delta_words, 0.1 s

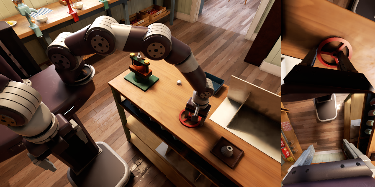R -240 428 170, 0 100 0, 66 0 75, 94. L 218 678 417, 1 100 0, -80 0 60, 68. Base. Camera 693, -5 75 66, 100 7 0

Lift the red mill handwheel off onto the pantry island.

R right 0 tipaway 0 L down 1 tipaway 0 open 14
